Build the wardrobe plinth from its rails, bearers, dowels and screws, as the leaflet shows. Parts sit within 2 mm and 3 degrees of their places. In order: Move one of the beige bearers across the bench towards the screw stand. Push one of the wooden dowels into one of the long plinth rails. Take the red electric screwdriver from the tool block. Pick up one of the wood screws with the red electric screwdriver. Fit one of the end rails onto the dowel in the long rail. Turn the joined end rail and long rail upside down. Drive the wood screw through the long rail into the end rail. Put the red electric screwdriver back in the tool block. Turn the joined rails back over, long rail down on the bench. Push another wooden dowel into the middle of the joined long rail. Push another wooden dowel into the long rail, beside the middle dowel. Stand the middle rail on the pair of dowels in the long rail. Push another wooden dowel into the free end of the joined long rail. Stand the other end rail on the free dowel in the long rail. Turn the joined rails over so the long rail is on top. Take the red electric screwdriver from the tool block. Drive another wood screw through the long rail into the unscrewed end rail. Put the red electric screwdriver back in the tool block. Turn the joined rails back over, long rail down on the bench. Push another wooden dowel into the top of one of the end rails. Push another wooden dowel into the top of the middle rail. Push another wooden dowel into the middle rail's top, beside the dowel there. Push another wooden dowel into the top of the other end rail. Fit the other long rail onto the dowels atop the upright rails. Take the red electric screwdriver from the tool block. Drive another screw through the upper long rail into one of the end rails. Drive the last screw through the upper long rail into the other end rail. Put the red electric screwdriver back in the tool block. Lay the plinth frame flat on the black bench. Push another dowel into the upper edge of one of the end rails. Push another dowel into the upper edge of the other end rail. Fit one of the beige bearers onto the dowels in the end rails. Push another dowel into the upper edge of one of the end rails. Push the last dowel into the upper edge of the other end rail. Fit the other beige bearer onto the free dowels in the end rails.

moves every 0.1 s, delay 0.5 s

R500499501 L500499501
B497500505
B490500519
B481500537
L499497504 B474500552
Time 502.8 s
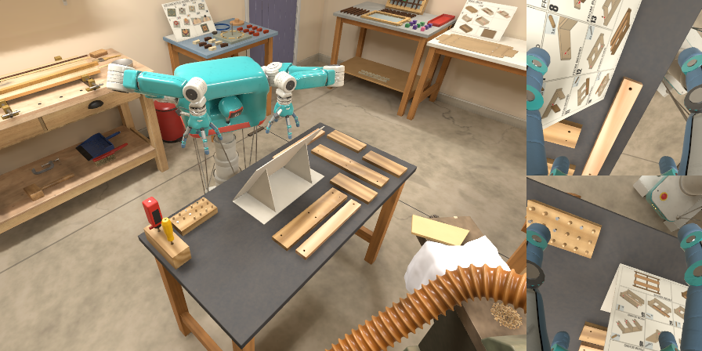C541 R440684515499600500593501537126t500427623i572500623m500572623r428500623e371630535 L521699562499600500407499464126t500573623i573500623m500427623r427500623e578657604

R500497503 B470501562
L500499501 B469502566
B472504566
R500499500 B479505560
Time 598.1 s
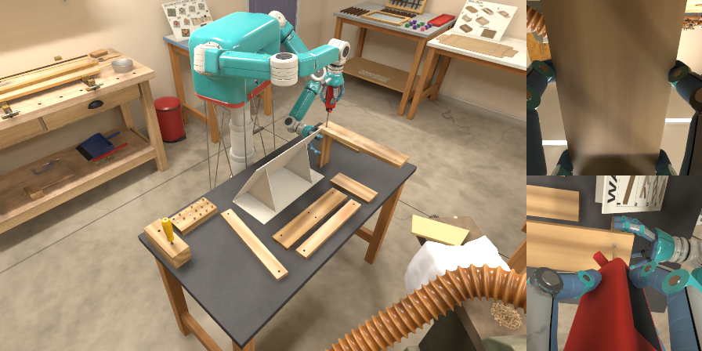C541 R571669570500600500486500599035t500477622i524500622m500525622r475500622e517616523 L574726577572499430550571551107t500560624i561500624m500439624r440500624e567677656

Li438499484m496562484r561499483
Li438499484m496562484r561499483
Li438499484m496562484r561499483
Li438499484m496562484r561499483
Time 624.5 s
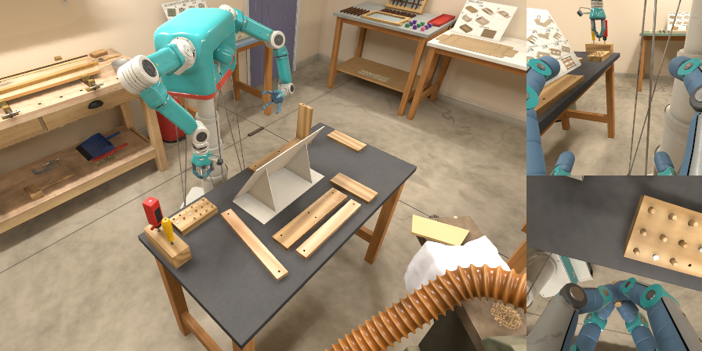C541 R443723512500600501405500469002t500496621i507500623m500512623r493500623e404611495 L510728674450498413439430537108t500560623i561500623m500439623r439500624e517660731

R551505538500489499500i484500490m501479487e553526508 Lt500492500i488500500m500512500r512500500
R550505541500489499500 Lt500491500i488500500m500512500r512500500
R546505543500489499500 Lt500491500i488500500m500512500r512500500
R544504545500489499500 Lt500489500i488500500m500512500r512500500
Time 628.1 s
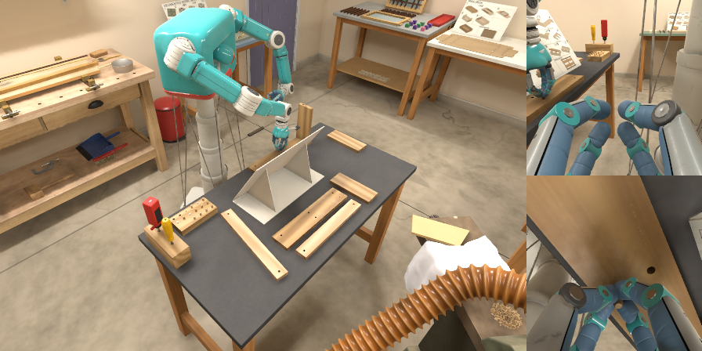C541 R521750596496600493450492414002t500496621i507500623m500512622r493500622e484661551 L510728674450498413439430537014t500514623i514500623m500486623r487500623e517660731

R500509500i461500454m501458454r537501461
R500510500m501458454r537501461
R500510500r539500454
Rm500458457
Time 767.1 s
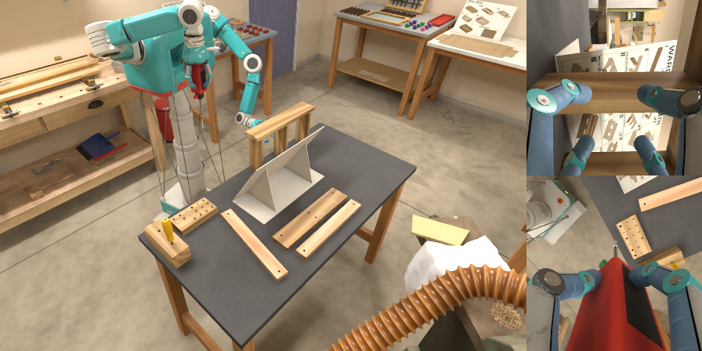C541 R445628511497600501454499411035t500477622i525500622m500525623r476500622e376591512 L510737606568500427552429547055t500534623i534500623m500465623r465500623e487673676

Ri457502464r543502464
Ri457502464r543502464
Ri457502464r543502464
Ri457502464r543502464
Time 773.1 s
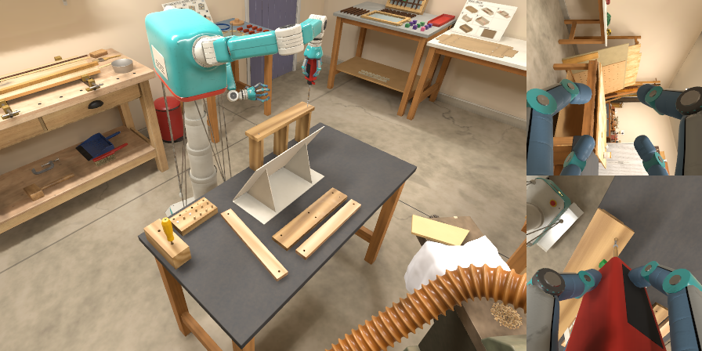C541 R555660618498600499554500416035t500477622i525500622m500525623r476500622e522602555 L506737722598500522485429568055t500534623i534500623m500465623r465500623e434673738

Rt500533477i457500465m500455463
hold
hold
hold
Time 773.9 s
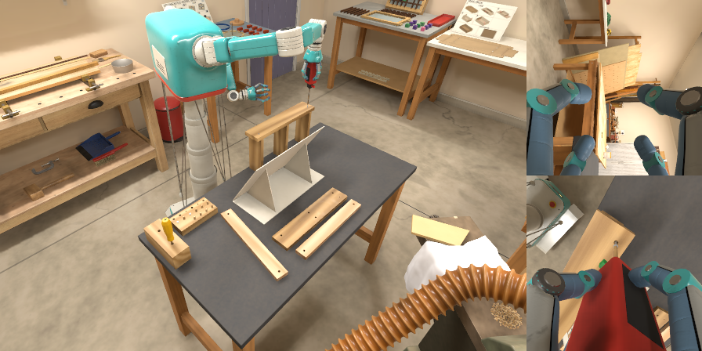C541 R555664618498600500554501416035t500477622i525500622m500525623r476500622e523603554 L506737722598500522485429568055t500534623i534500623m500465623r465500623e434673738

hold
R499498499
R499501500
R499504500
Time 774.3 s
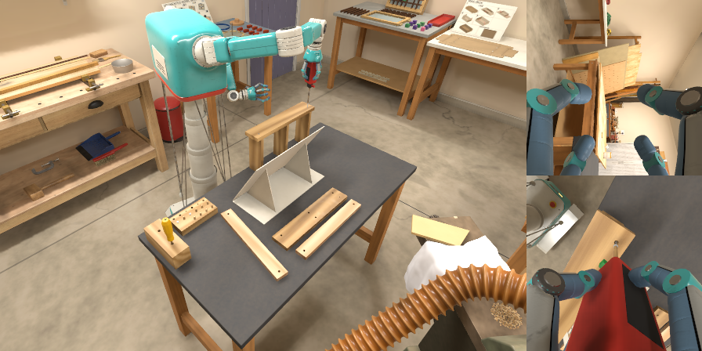C541 R554663618498600500554501416035t500477622i525500622m500525623r476500622e523603554 L506737722598500522485429568055t500534623i534500623m500465623r465500623e434673738

R499506499
R499505499
R499505499
hold
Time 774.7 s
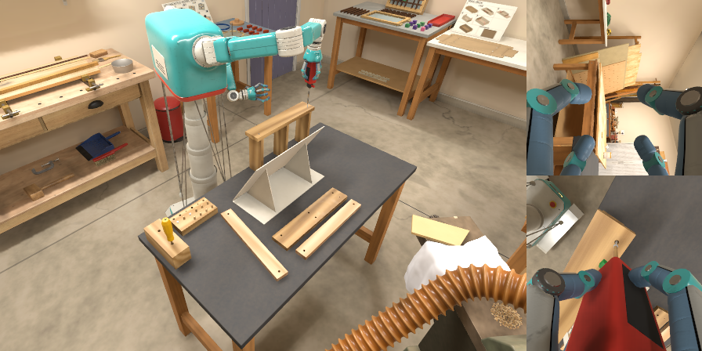C541 R554664618498600500554501416035t500477622i525500622m500525623r476500622e523603554 L506737722598500522485429568055t500534623i534500623m500465623r465500623e434673738

R499503499
hold
hold
R499505499
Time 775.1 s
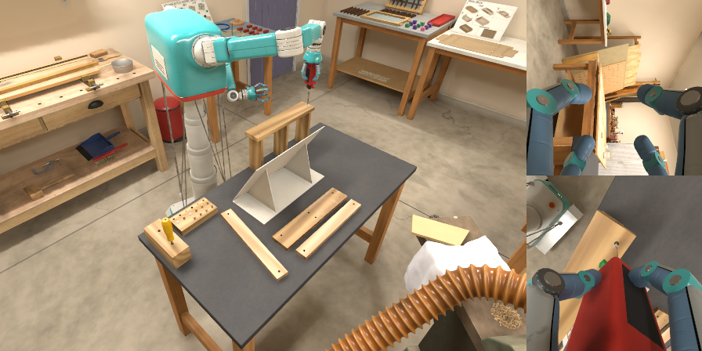C541 R554665618499600500554501416035t500477622i525500622m500525623r476500622e523604554 L506737722598500522485429568055t500534623i534500623m500465623r465500623e434673738

R499508499
R498510499
R499512498
R499513498
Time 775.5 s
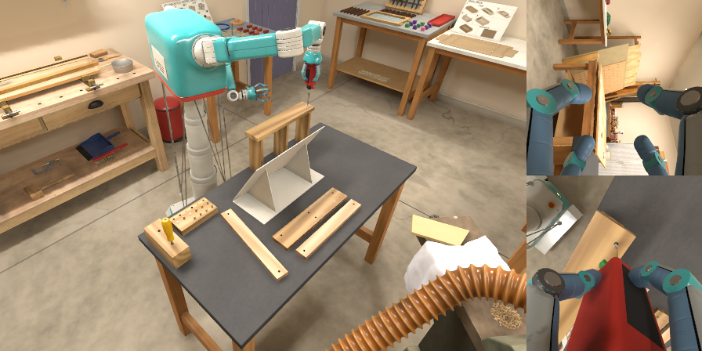C541 R554665618499600500554501416035t500477622i525500622m500525623r476500622e523604554 L506737722598500522485429568055t500534623i534500623m500465623r465500623e434673738

R499514498
hold
R500514498
R500515499
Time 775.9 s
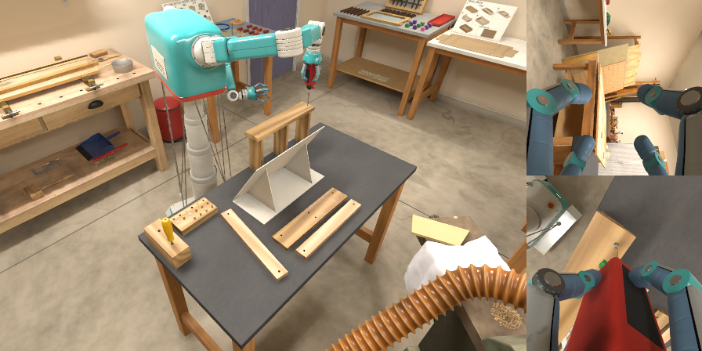C541 R554666618499600500554500416035t500477622i525500622m500525623r476500622e523604554 L506737722598500522485429568055t500534623i534500623m500465623r465500623e434673738

hold
hold
R499515498
hold
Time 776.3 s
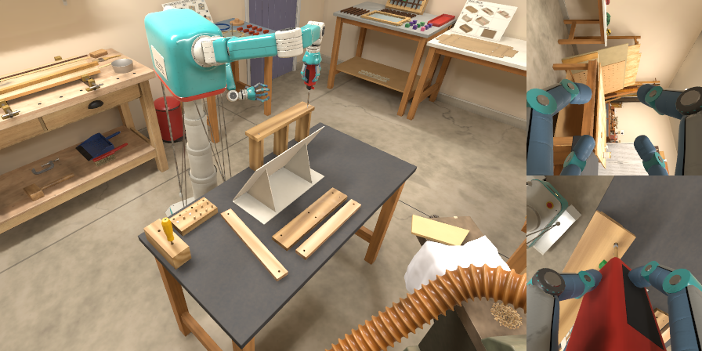C541 R554666618500600500554500416035t500477622i525500622m500525623r476500622e523604554 L506737722598500522485429568055t500534623i534500623m500465623r465500623e434673738

hold
R500515498
hold
hold
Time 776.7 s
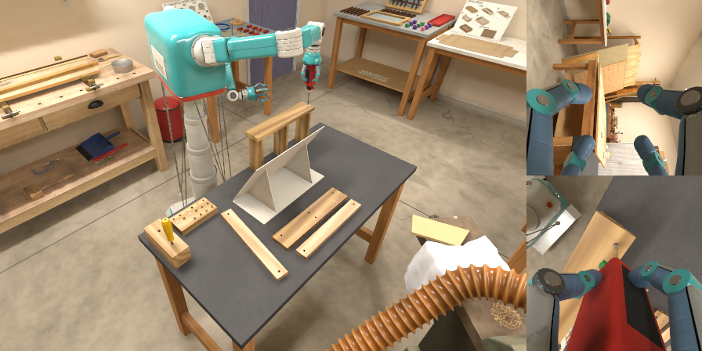C541 R554666618500600499554500416035t500477622i525500622m500525623r476500622e523605554 L506737722598500522485429568055t500534623i534500623m500465623r465500623e434673738

hold
R499515498
hold
hold
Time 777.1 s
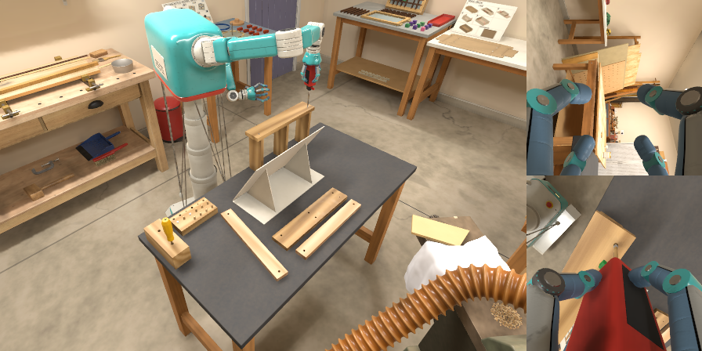C541 R554667618500600499554500416035t500477622i525500622m500525623r476500622e523605554 L506737722598500522485429568055t500534623i534500623m500465623r465500623e434673738

R500515498
hold
hold
R499515498
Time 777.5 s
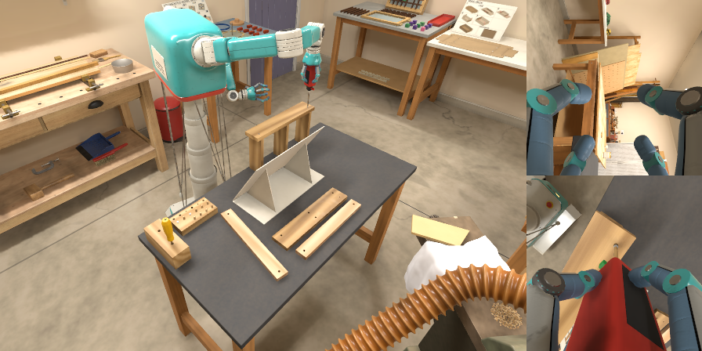C541 R554667618500600500555500416035t500477622i525500622m500525623r476500622e523605554 L506737722598500522485429568055t500534623i534500623m500465623r465500623e434673738

hold
hold
R500515498
hold
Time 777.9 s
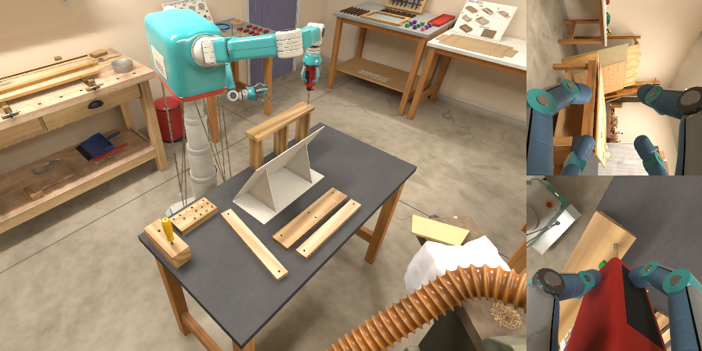C541 R554667618500600500555500416035t500477622i525500622m500525623r476500622e523605554 L506737722598500522485429568055t500534623i534500623m500465623r465500623e434673738

hold
R499515498
hold
hold
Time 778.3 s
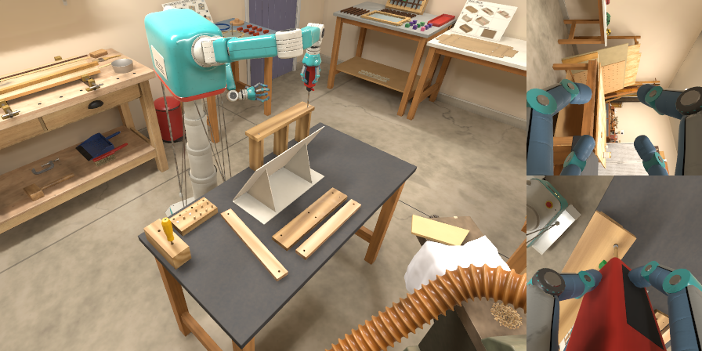C541 R554668618500600500555500416035t500477622i525500622m500525623r476500622e523605554 L506737722598500522485429568055t500534623i534500623m500465623r465500623e434673738

R500515498
hold
R499515498
hold
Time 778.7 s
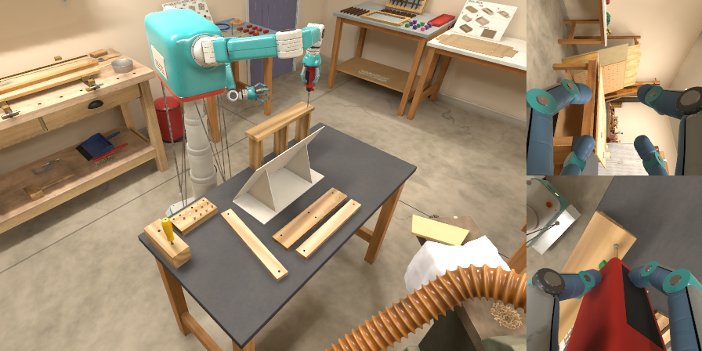C541 R554668618500600500555500416035t500477622i525500622m500525623r476500622e523605554 L506737722598500522485429568055t500534623i534500623m500465623r465500623e434673738

hold
R500515498
hold
R499515498
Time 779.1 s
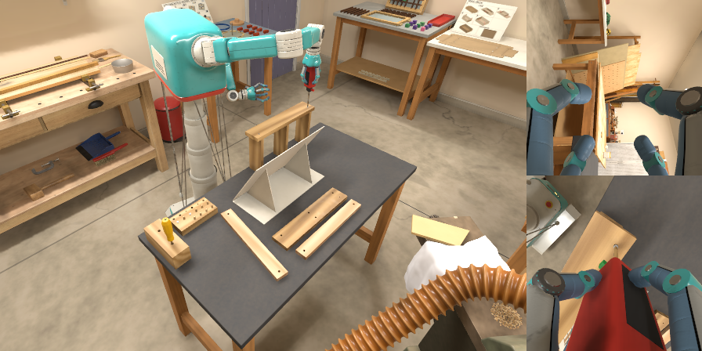C541 R554668618500600500555500416035t500477622i525500622m500525623r476500622e523606554 L506737722598500522485429568055t500534623i534500623m500465623r465500623e434673738

hold
hold
R500515498
hold
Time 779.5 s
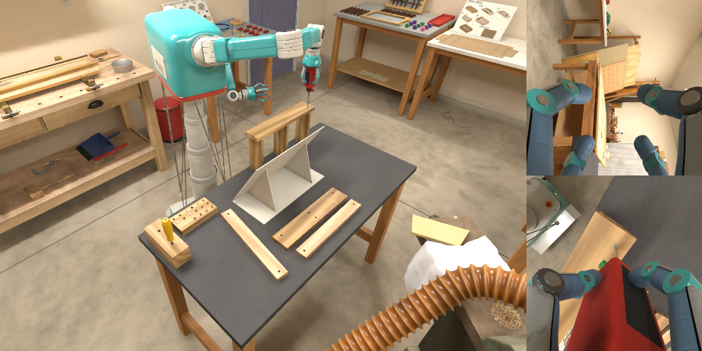C541 R554669618500600500555500416035t500477622i525500622m500525623r476500622e523606554 L506737722598500522485429568055t500534623i534500623m500465623r465500623e434673738

hold
hold
Le505497496
Le509495493
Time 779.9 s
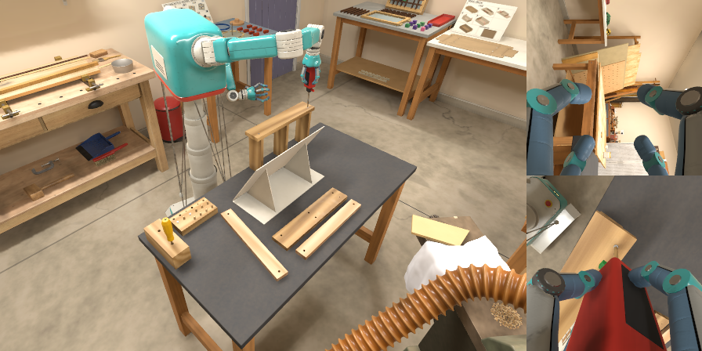C541 R554669618500600499556500417035t500477622i525500622m500525623r476500622e523606554 L506737722598500522485429568055t500534623i534500623m500465623r465500623e434673738

R499514498 L502499497499501500500e510494493
R499506498 L504500489495505503500e509492497
R500496498 L506502480490510506500e508488502
R500486498 L507503471484515509500e509485504
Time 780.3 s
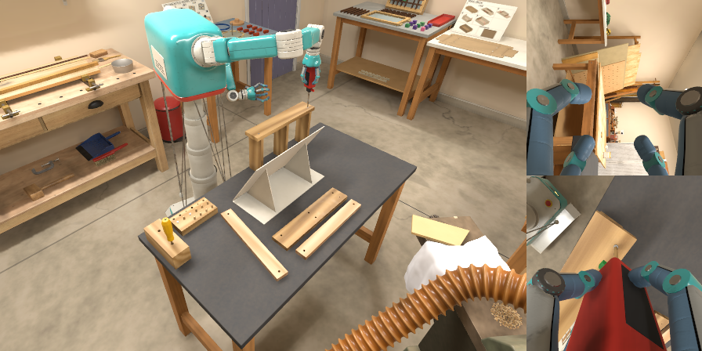C541 R554669618500600499556500417035t500477622i525500622m500525623r476500622e523606555 L506737722598500522485429568055t500534623i534500623m500465623r465500623e435672737

R498477499 L506503463480518512500e510483503
R497480499 L503501458479520514500e511481503
R498490500500501500500 L500501457479521515500e511481502
L495501457481521518500
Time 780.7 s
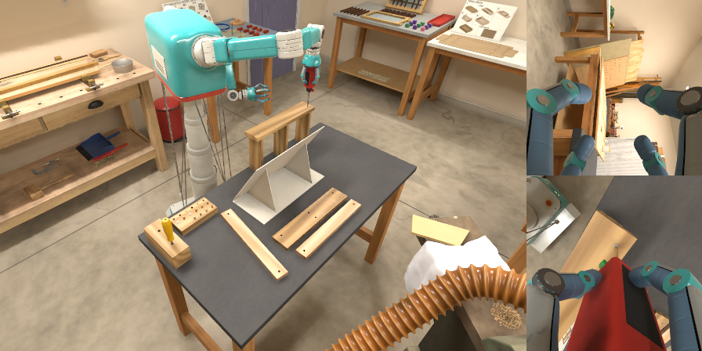C541 R554669618499600499555500417035t500477622i525500622m500525623r476500622e523605554 L507738718599506514493434575055t500534623i534500623m500465623r465500623e439669736

L491499457482520520500
R499498499 L484497459484519522500
L478496462487520524500
L473495467491519526500
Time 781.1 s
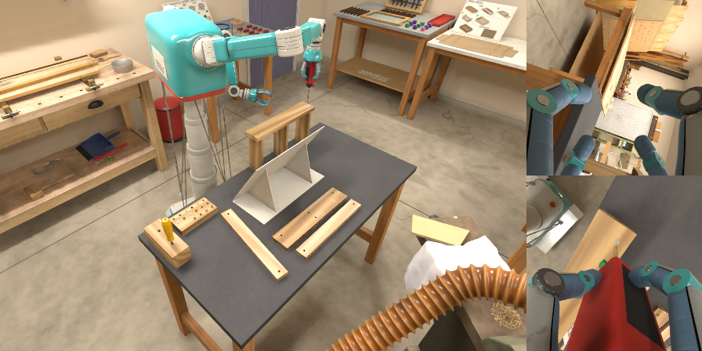C541 R554663618498600500554501416035t500477622i525500622m500525623r476500622e522603554 L509739702596523486523458588055t500534623i534500623m500465623r465500623e442663737

L469495473495517528500
R499498500 L465494482501515529500e511467498
L464493491506513529500
L469493501509509524500
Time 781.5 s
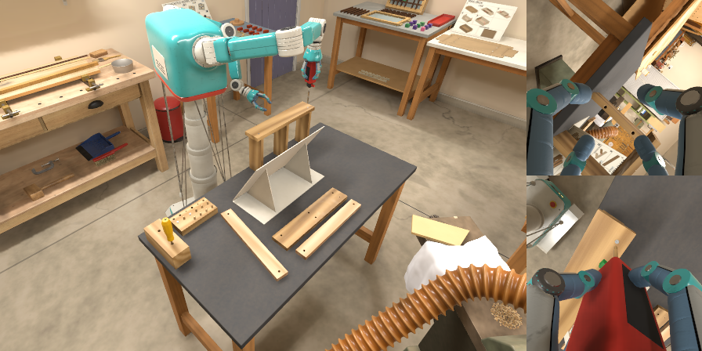C541 R554663618498600499553501415035t500477622i525500622m500525623r476500622e522603554 L502739681573545448559497581055t500534623i534500623m500465623r465500623e448651738

L476493508511506519500
L479493510512504516500e485502525
L480491519516501515500e483502527
L478486531523499516500e494482513
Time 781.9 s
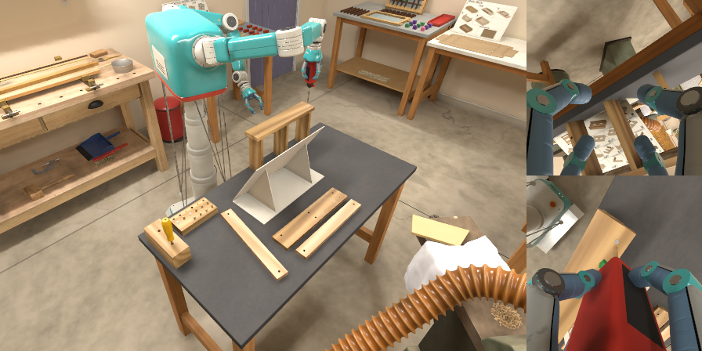C541 R554663618498600499553501415035t500477622i525500622m500525623r476500622e522603554 L486738673535569436570526566055t500534623i534500623m500465623r465500623e452637738

L483481538528497513500
L490478541529494509500
L495479538526493505500
L496484530520494503500
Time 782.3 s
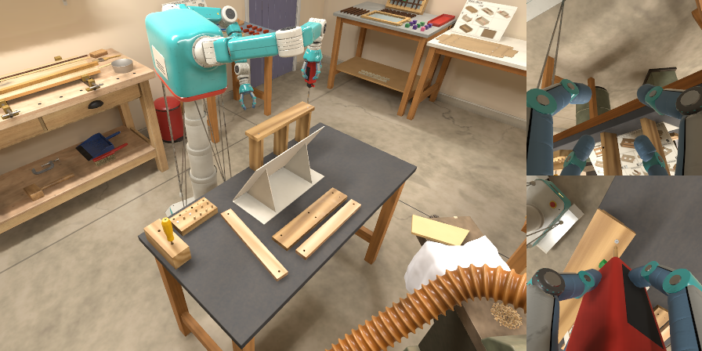C541 R554663618498600499553501415035t500477622i525500622m500525623r476500622e523603554 L476735679512586450566531568055t500534623i534500623m500465623r465500623e448633746

L497490519512496502500
L498496507505498501500e503492493
Le503496494
hold
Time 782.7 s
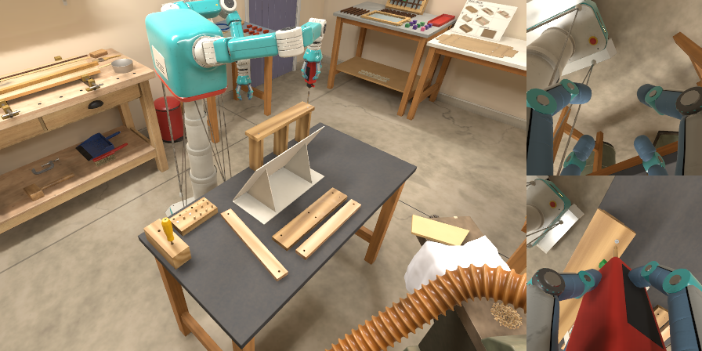C541 R554663617498600499553501415035t500477622i525500622m500525623r476500622e522603554 L472727697501599489558508581055t500534623i534500623m500465623r465500623e451617743

hold
L499499500
hold
R499499499
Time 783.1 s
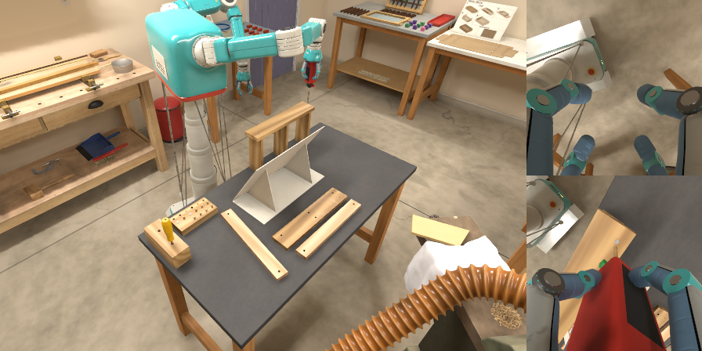C541 R554663618498600499553501415035t500477622i525500622m500525623r476500622e522603554 L471725702500600500554500584055t500534623i534500623m500465623r465500623e452613741

hold
R499498500
hold
hold
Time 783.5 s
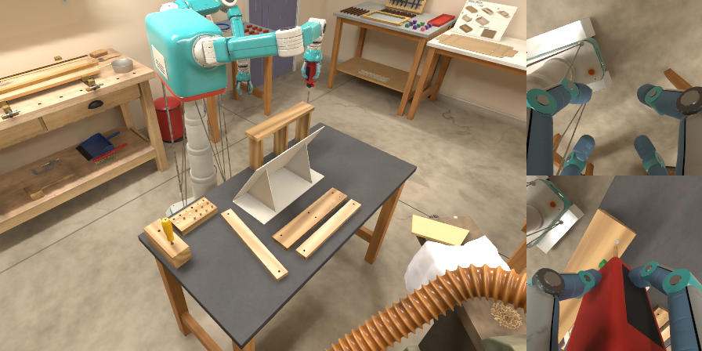C541 R554663618498600499553501415035t500477622i525500622m500525623r476500622e522603554 L472725702500600500554500584055t500534623i534500623m500465623r465500623e452612740

R499497499 B500501499
B500501494
B500501485
B501500474
L499498498 B502500464
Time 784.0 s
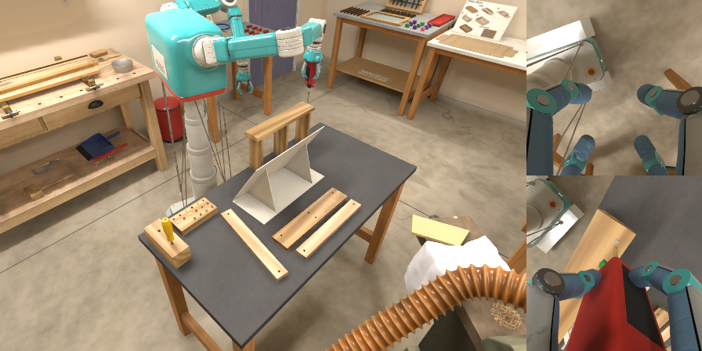C541 R554663618498600499553501415035t500477622i525500622m500525623r476500622e523603554 L472725702500600500554500584055t500534623i534500623m500465623r465500623e452612740

R499498498 B502498455
B502497447
R500498499 L500499499 B503495440
B504493435
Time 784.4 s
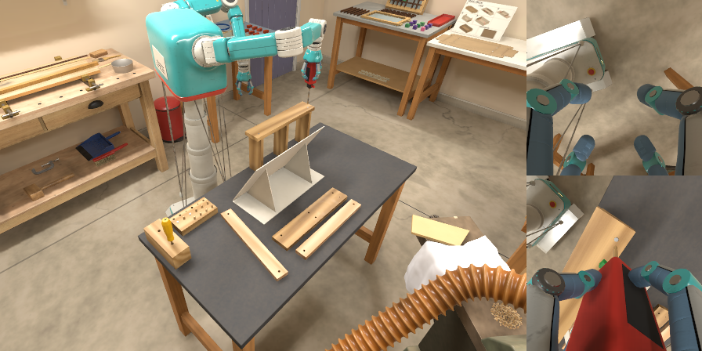C541 R554663614498600499551500414035t500477622i525500622m500525623r476500622e519603550 L473725701500600500557500582055t500534623i534500623m500465623r465500623e456612739

R499498499 B504491432
L500499500 B504488429
L500499500500501500500 B504486429
B504483429
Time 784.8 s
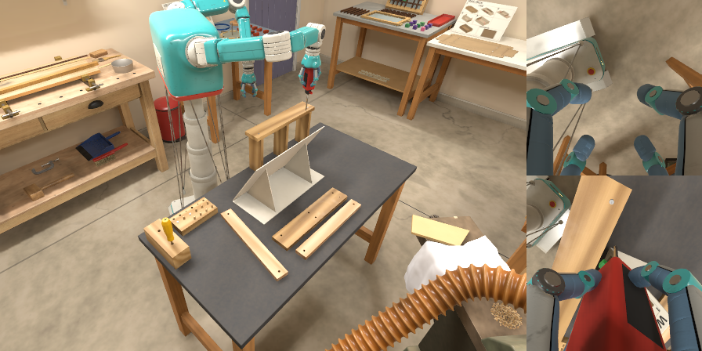C541 R550663598498600500541500409035t500477622i525500622m500525623r476500622e509603540 L480725694500600500566500575055t500534623i534500623m500465623r465500623e467612735

L499499500 B505480427
B506477431
R500498499 B506475437
B505472446
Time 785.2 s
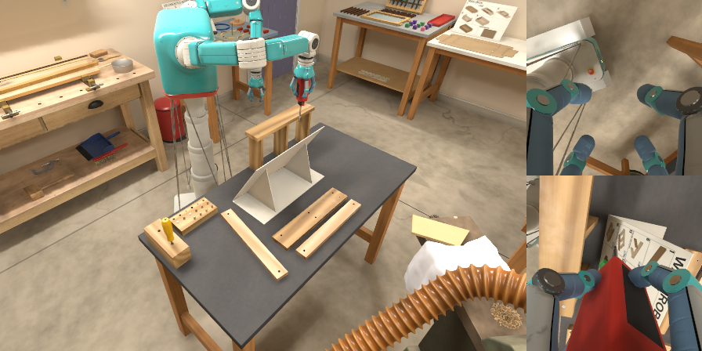C541 R536663568498600500517501401035t500477622i525500622m500525623r476500622e479603520 L493725678500600500583500556055t500534623i534500623m500465623r465500623e492612719

B504469454
B504467461
R501498500 B503465467
B502463476
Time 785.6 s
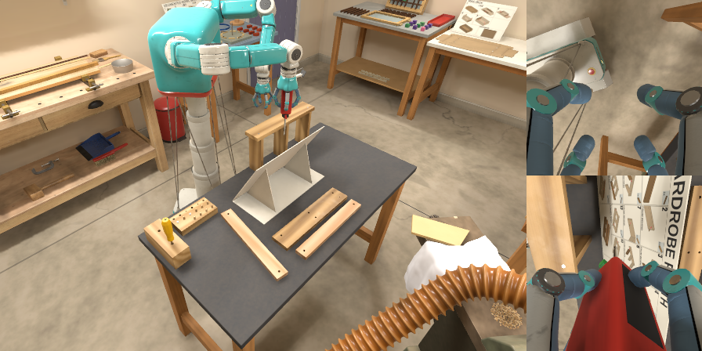C541 R516663541498600501491501400035t500477622i525500622m500525623r476500622e448603510 L502725659500600500594500533055t500534623i534500623m500465623r465500623e511613699

B501461481
B500460488
B499458498
R499497502 B498458501
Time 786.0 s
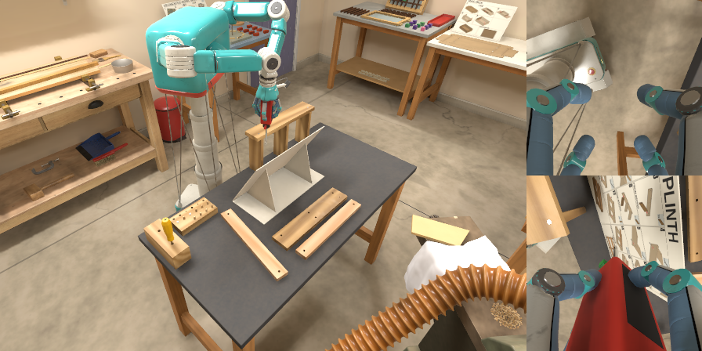C541 R498663525498600501473501404035t500477622i525500622m500525623r476500622e428603507 L506725644500600500599500514055t500534623i534500623m500465623r465500623e522613682

L498498502500499500500
hold
hold
hold
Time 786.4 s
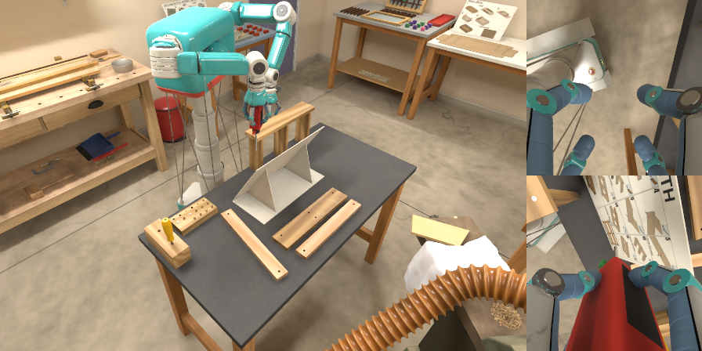C541 R492663520498600501466501406035t500477622i525500622m500525623r476500622e422603507 L508725637500600500600500507055t500534623i534500623m500465623r465500623e526613676

R488501492500501500500 B500500500
R476505483500502500500
R466510472500503500500
R451512464500504500500 L498498499
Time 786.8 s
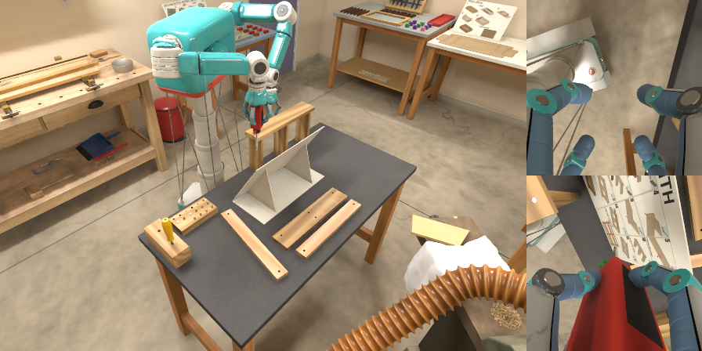C541 R492663520498600501466501406035t500477622i525500622m500525623r476500622e423603507 L508725638500600500600500509055t500534623i534500623m500465623r465500623e526612677

R442512461500505499500 L495497499
R447513461500504499500
R452514461500504500500 L501500501
R452514460500504501500
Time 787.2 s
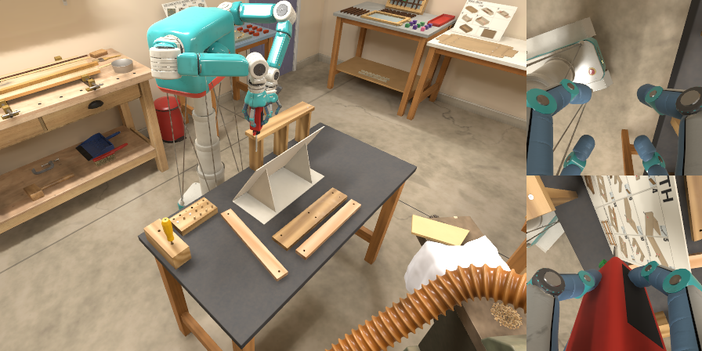C541 R488665516498600501465500406035t500477622i525500622m500525623r476500622e414604504 L509725638499600500600501510055t500534623i534500623m500465623r465500623e526612677

R448514460499504501500
R447514462499504500500 L498498503
R448513462499504500500 L498498502
R450514461500504500500
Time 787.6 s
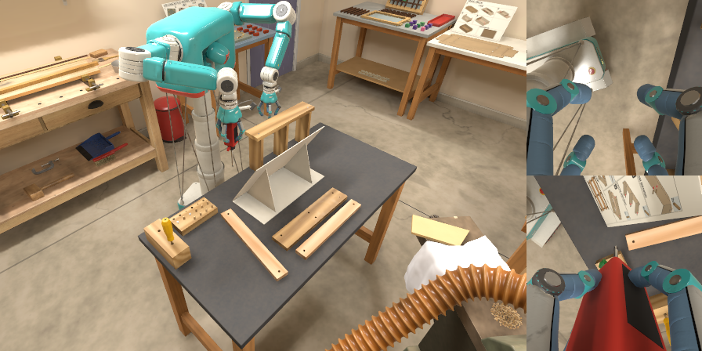C541 R464672499499600501459501409035t500477622i525500622m500525623r476500622e392604505 L508724638500600500600500509055t500534623i534500623m500465623r465500623e526613676

R450514460500504500500
R448514460499504501500
R447513461499504501500
R450515463499504500500
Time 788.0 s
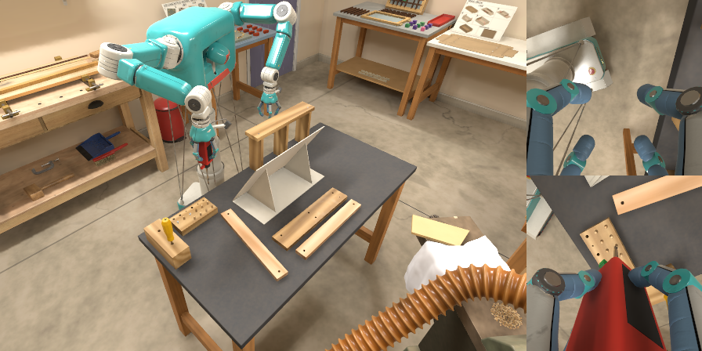C541 R441679482499600501453501412035t500477622i525500622m500525623r476500622e378603508 L508724638500600500600500509055t500534623i534500623m500465623r465500623e526613677

R459521469499503500500 L500499501
R469527477499502500500
R482528487
R492524495
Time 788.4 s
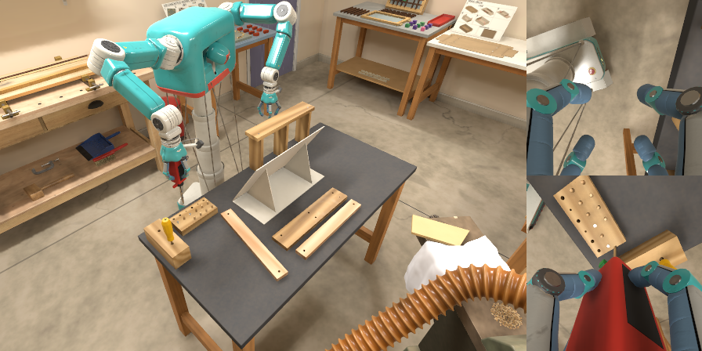C541 R419686465498600502448500415035t500477622i525500622m500525623r476500622e374602510 L508725638500600500600500509055t500534623i534500623m500465623r465500623e526613677

R498513500
hold
R499498501
hold
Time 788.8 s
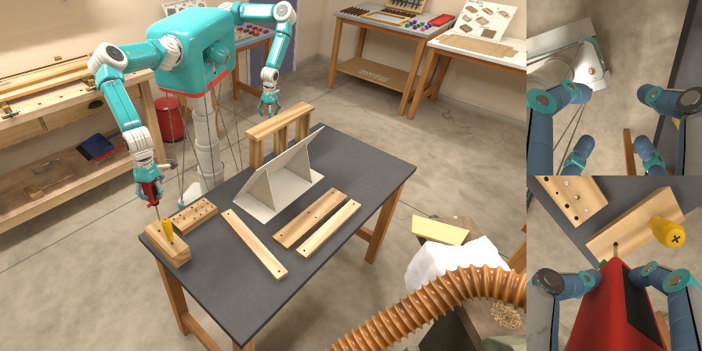C541 R404696453499600501444501417035t500477622i525500622m500525623r476500622e376606508 L508725638500600500600500509055t500534623i534500623m500465623r465500623e526613677

R500498501
R501502504500500501500
R502505507
R501504506
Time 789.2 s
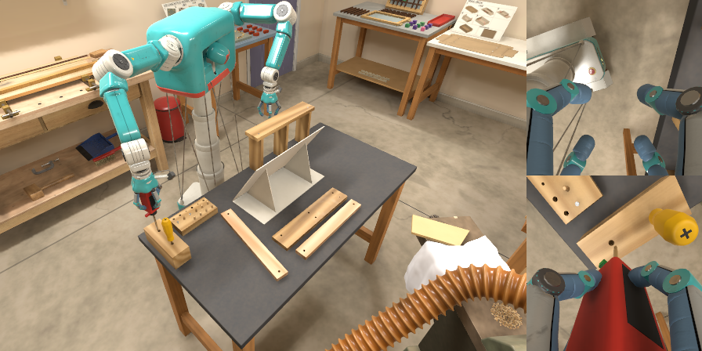C541 R402703452499600501444500417035t500477622i525500622m500525623r476500622e379609506 L508725638500600500600500509055t500534623i534500623m500465623r465500623e526613677

hold
R499501501
R499505501
R499507500
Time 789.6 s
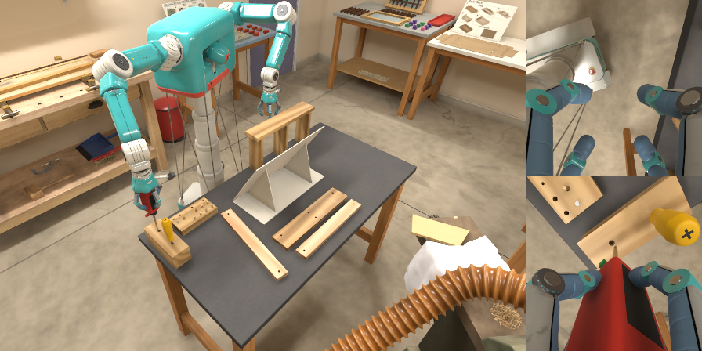C541 R403704453498600501444500417035t500477622i525500622m500525623r476500622e379610506 L508725638500600500600500509055t500534623i534500623m500465623r465500623e526613677

R499506500
hold
hold
R500497501
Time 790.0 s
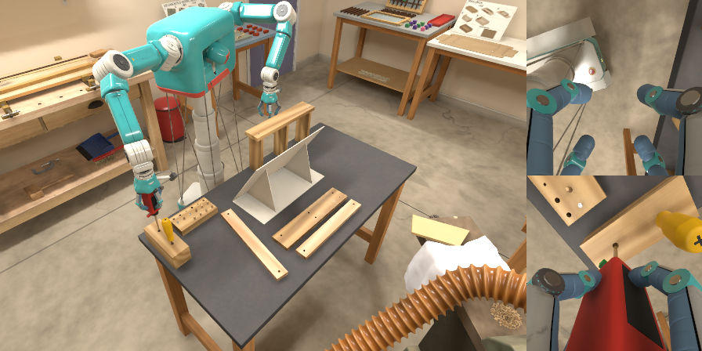C541 R403706454498600501444500417035t500477622i525500622m500525623r476500622e379610506 L508725638500600500600500509055t500534623i534500623m500465623r465500623e526613677

hold
R500499500
R499506500
R499513501
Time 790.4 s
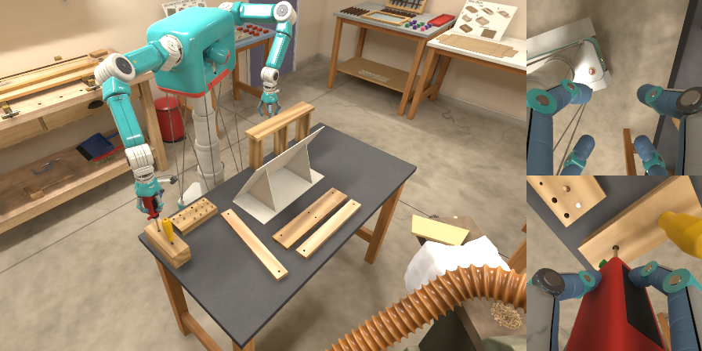C541 R403709454498600501444500417035t500477622i525500622m500525623r476500622e380612506 L508725638500600500600500509055t500534623i534500623m500465623r465500623e526613677

R499517501
R499517500
R500515501
R500513501
